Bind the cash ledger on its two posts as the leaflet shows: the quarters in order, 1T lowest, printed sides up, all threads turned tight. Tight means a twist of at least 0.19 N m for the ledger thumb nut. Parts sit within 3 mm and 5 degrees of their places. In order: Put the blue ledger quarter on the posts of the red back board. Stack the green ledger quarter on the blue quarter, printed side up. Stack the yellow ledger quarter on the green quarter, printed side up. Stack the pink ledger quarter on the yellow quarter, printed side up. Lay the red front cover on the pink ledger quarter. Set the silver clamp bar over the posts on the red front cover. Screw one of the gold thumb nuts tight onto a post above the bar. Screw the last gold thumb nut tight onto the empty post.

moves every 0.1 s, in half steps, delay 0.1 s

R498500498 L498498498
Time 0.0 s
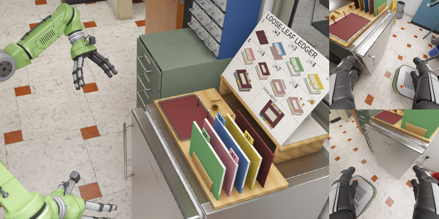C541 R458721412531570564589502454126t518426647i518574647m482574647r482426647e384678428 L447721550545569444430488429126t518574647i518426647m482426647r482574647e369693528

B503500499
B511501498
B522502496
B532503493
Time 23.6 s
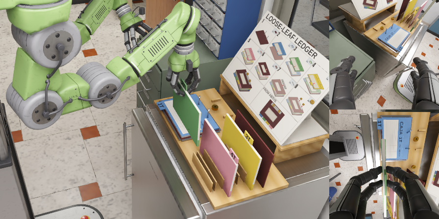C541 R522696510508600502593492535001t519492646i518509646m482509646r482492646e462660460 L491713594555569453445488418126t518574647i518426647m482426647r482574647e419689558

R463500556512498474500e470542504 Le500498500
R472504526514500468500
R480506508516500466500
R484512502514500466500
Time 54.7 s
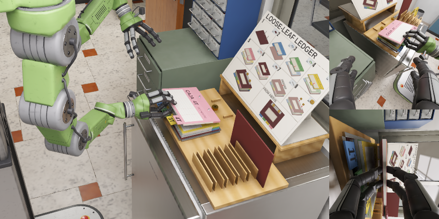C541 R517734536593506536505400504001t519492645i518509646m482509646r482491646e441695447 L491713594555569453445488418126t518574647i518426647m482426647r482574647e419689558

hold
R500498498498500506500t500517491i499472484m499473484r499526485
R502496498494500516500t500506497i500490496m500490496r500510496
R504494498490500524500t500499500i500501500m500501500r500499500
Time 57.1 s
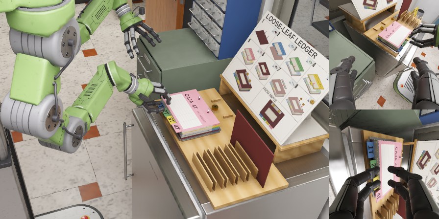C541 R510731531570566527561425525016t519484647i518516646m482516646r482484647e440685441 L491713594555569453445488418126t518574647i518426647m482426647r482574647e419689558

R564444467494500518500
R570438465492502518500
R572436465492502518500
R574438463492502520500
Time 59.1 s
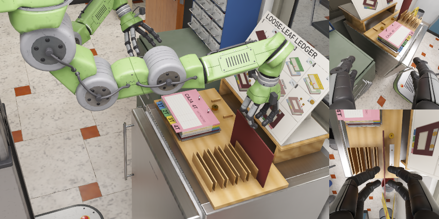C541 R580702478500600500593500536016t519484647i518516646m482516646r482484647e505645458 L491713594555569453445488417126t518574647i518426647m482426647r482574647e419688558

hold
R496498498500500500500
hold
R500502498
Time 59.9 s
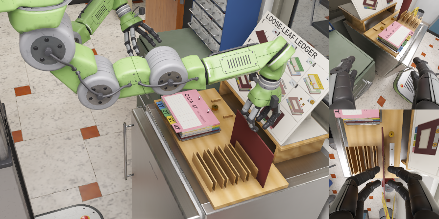C541 R580707478500600500593500536016t519484647i518516646m482516646r482484647e505647458 L491713594555569453445488418126t518574647i518426647m482426647r482574647e419688558

R498540498
R498530498
R498514498
hold
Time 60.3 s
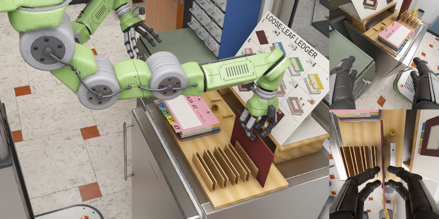C541 R580714478500600500593500536016t519484647i518516646m482516646r482484647e505649458 L491713594555569453445488418126t518574647i518426647m482426647r482574647e419688558

hold
Rt500503500i500498500m500498500r500503500
Rt500506500i500495500m500496500r500505500
Rm500496500
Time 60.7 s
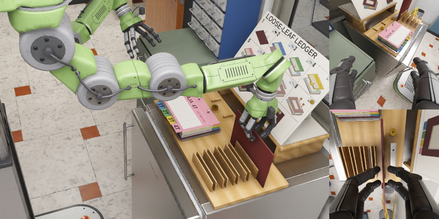C541 R580715478500600500593500536013t519485647i518515646m482515646r482485647e505650458 L491713594555569453445488418126t518574647i518426647m482426647r482574647e419688558

R498500498t500506500i500495500m500496500r500505500
Rt500506500i500495500m500495500r500505500
Rt500505500i500495500r500505500
Rt500501500i500499500m500495500r500505500
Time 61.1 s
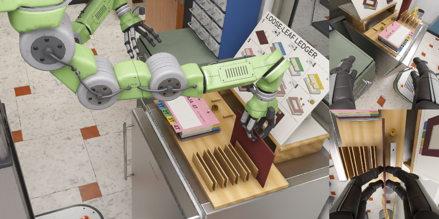C541 R580715478500600500593500536001t519492647i518510647m482510647r482492647e505650458 L491713594555569453445488418126t518574647i518426647m482426647r482574647e419688558

Rt500506497i500493497m500494497r500506497
Rt500515492i500479489m500480490r500519490
Rt500524486i500468480m500469480r500530480
Rt500525484i500465476m500466477r500533477
Ri500466477m500467478
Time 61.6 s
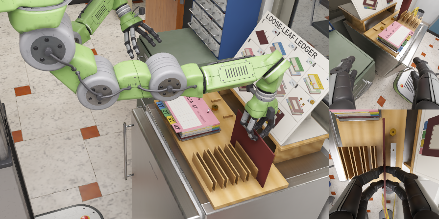C541 R580715478500600500593500536000t519495646i518508646m482508646r482494645e505650458 L491713594555569453445488418126t518574647i518426647m482426647r482574647e419688558

Rr500532479
R496496500t500524485
R496494500
hold
hold
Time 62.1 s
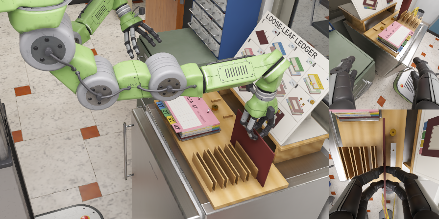C541 R580715478500600500593500536000t519495646i518508646m482508646r482494645e505650458 L491713594555569453445488418126t518574647i518426647m482426647r482574647e419688558

hold
R496482498
R496460498500502500500
R496436500
R492420510
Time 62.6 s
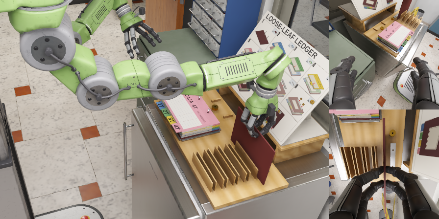C541 R580709478500600500593500536000t519495646i518508646m482508646r482494645e505647458 L491713594555569453445488418126t518574647i518426647m482426647r482574647e419688558

R478430540500500498500
R465454570
R455478588502500498500e476502538 Le502498502
R453490594502500496500
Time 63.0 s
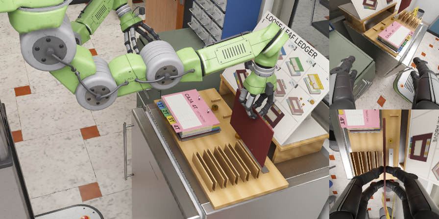C541 R576697487502600500593498536000t519495646i518508646m482508646r482494645e502642462 L491713593555569453445488418126t518574647i518426647m482426647r482574647e419688558

R453496594502500496500
R453494594502500494500
R453494594504500494500
R453494592504500494500
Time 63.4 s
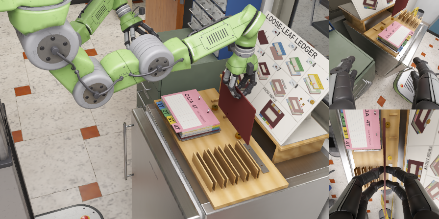C541 R566696508506600501593494536000t519495646i518508646m482508646r482494645e495644471 L491713594555569453445488418126t518574647i518426647m482426647r482574647e419688558

R445496585506500490500
R439498573508500482500
R438502543512500472500e428562491 Le502498502
R440506513514500468500e418578467 Le502496502
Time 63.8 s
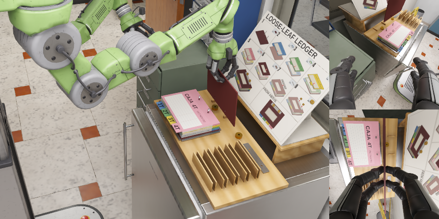C541 R555696528515599505592485535000t519495646i518508646m482508646r482494645e486647477 L491713594555569453445488418126t518574647i518426647m482426647r482574647e419688558

R444508495514500466500
R450510489514500466500
R452518490514500466500
R454522492514500466500
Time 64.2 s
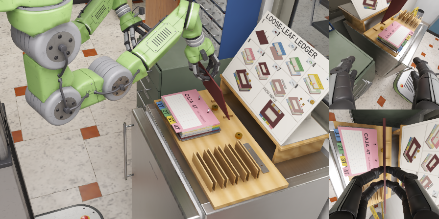C541 R543697529542589516584455531000t519495646i518508646m482508646r482494645e463667465 L491713593555569453445488418126t518574647i518426647m482426647r482574647e419688558

R456522494512500466500
R456522494512500466500 Le500510500
R458526492514500466500
R460528492514500466500
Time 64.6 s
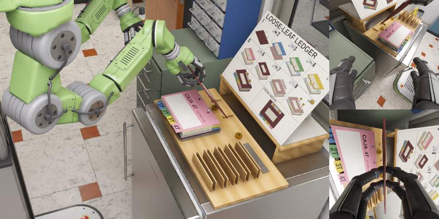C541 R535701529561576522571435527000t519495646i518508646m482508646r482494645e451675456 L491713594555569453445488418126t518574647i518426647m482426647r482574647e419688558

R462532494514500466500
R464534494514500464500
R466534496514500464500
R468536498514498464500
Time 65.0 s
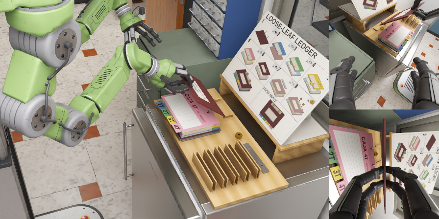C541 R527708528578555529552417519000t519495646i518508646m482508646r482494645e441682443 L491713594555569453445488418126t518574647i518426647m482426647r482574647e419688558

R472538500514498464500
R474538500514500464500
R478538500514500464500
R480540502514500466500
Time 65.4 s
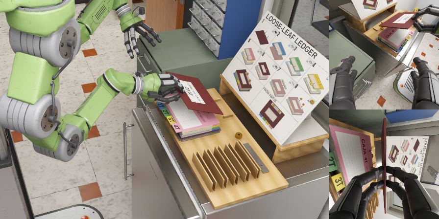C541 R521715529589530533528405511000t519495646i518508646m482508646r482494645e438688436 L491713594555569453445488418126t518574647i518426647m482426647r482574647e419688558

R486546502512500472500
R492548500510500476500
R494544498506498482500
R496532498504498490500
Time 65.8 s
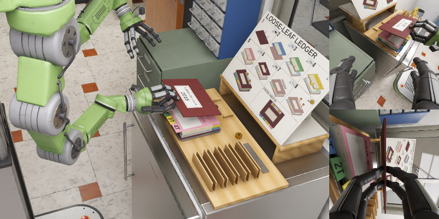C541 R518726530593505535505400502000t519495646i518508646m482508646r482494645e440694439 L491713594555569453445488417126t518574647i518426647m482426647r482574647e419688558

R498516496
hold
R500500496500500498500t500523486i500465477m500467478r500531480
hold
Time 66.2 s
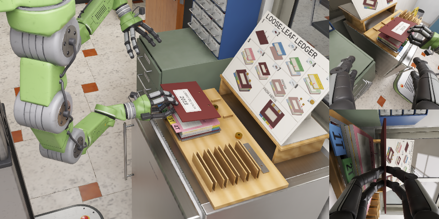C541 R518729530593502536502400501000t519495646i518508646m482508646r482494645e440695440 L491713594555569453445488418126t518574647i518426647m482426647r482574647e419688558

hold
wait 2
R500498498
hold
R500500496
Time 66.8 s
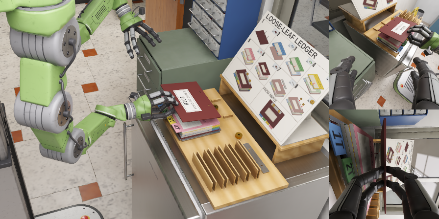C541 R518730530593502536502400501000t519495646i518508646m482508646r482494645e440695441 L491713594555569453445488418126t518574647i518426647m482426647r482574647e419688558

hold
hold
hold
R500496500498500504500
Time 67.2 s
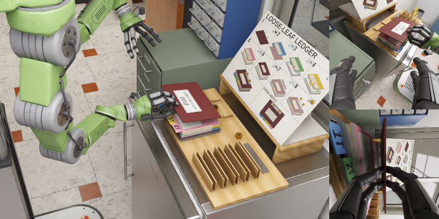C541 R518730530593502536502400501000t519495646i518508646m482508646r482494645e440695440 L491713594555569453445488418126t518574647i518426647m482426647r482574647e419688558

R500496500496500506500
R502498498496500508500
R502500498496500508500
R500504500
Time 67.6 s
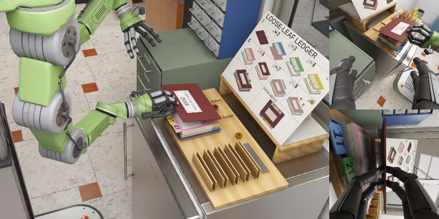C541 R519730530593508536507400504000t519495646i518508646m482508646r482494645e440694440 L491713594555569453445488418126t518574647i518426647m482426647r482574647e419688558

R498510498
R498510498498500502500
R500508498498500504500
R500504498498500506500
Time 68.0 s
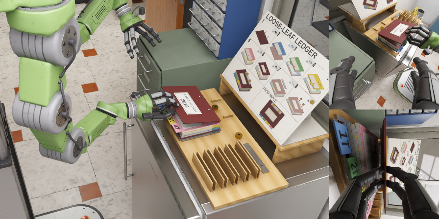C541 R519732530593511536510401506000t519495646i518508646m482508646r482494645e440694440 L491713594555569453445488418126t518574647i518426647m482426647r482574647e419688558

R500500498498500506500
R500496500498500504500
hold
hold
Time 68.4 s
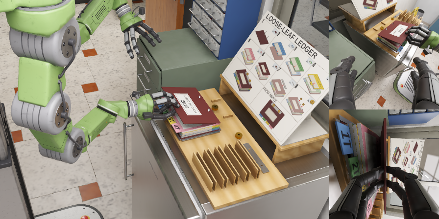C541 R519733530592515535513401507000t519495646i518508646m482508646r482494645e440694440 L491713594555569453445488418126t518574647i518426647m482426647r482574647e419688558

hold
R500496496498500508500t500512494i500480490m500482491r500517492
R502494496494500516500t500499500i500499500m500499500r500501500
R504494498490500522500i500501500m500501500r500499500
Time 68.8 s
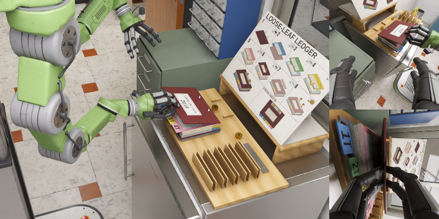C541 R519732530592519535518402508000t519494646i518508646m482508646r482494646e440693439 L491713594555569453445488418126t518574647i518426647m482426647r482574647e419688558

R506498500488500530500t500499500i500501500m500502500r500499500
R510500502488500534500t500499499i500502499r500499499
R510500502486500534500t500498500i500502500m500502500r500498500
R506502500486500534500t500493500i500506500m500507500r500494500
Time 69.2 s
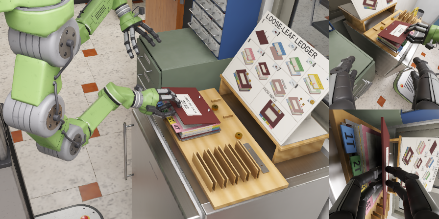C541 R520733530585542533539409517003t519492646i518511646m482510646r482491646e439690440 L491713594555569453445488418126t518574647i518426647m482426647r482574647e419688558

R498502498488500534500t500492500m500506500r500493500
R488502494488500530500t500493500i500503500m500504500r500493500
R478500492490500524500t500498500r500495500
R468500486494500516500
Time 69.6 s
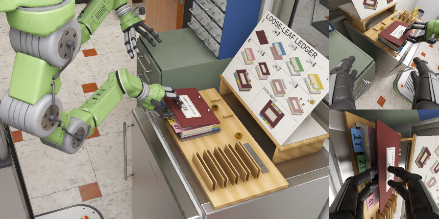C541 R519734530572563528558423524016t519483646i518515646m482516646r482483646e441687443 L491713594555569453445488418126t518574647i518426647m482426647r482574647e419688558

R462496482496500512500t500503499i500495499m500496499r500505499
R462484484t500508497i500488496m500489496r500513496
R470476484498502506500t500509497i500486495m500487495r500516495
R492472488498502506500t500492504i500505503m500505503r500496503
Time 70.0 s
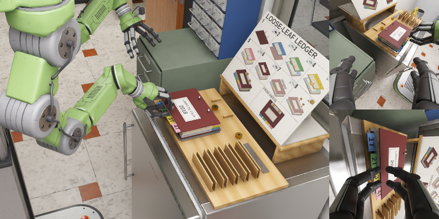C541 R511732527567569526564428526004t519488645i518509644m482510644r482489645e439685440 L491713594555569453445488418126t518574647i518426647m482426647r482574647e419688558

R514472490496500508500t500458508i500543509m500542509r500459509
R534460486496500512500t500443504i500561505m500559506r500436504
R548444482494502516500t500452497i500557498m500556498r500445498
R558434479492502518500t500474495r500467494
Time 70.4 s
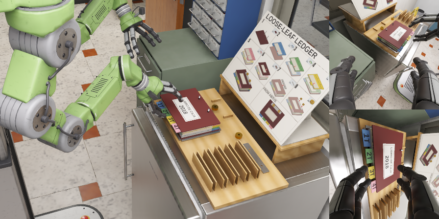C541 R515725524562575524570434528089t519444652i518550652m482550652r482447653e440683440 L491713594555569453445488418126t518574647i518426647m482426647r482574647e419688558

R562428477492502520500t500487496
R564426475492502520500
R564426475492500520500r500499499
R558434477494500518500
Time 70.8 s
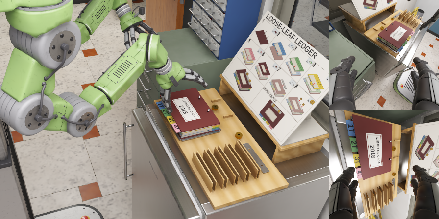C541 R529710520550585519579447531126t519425647i518573647m482573647r482426647e447677450 L491713594555569453445488418126t518574647i518426647m482426647r482574647e419688558

R548444480494502516500t500501500
R534458486496502512500
R522472490498502508500
R510486494
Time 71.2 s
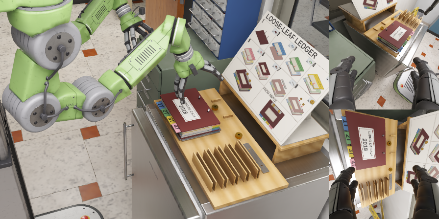C541 R539699516540590516585457532126t519426646i518573647m482574647r482426647e459668458 L491713594555569453445488418126t518574647i518426647m482426647r482574647e419688558

hold
hold
hold
hold
R498500498
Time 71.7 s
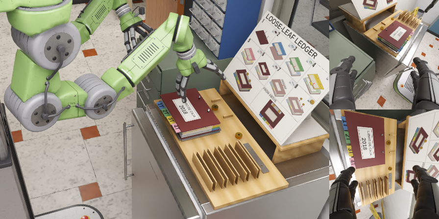C541 R539698516539591516585458532126t519426647i518573647m482574647r482426647e460668458 L491713594555569453445488418126t518574647i518426647m482426647r482574647e419688558

hold
hold
R498500496
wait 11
B504500500
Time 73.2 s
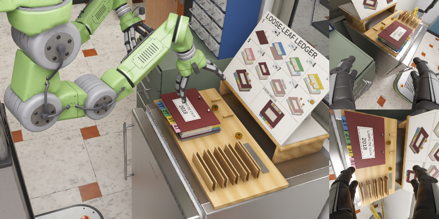C541 R539699516539591516585458532126t519426647i518573647m482574647r482426647e459668458 L491713594555569453445488418126t518574647i518426647m482426647r482574647e419688558

B514500501
B526499502
B534498502
B535498502
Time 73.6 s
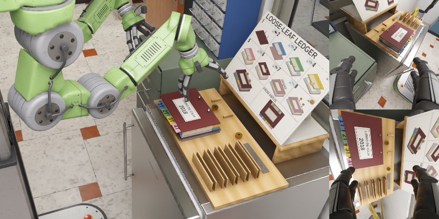C541 R544698518540590516584457532126t519426646i518573647m482574647r482426647e469668461 L496712596555569453445488417126t518574647i518426647m482426647r482574647e428688562

B529499501
B517500501
hold
hold
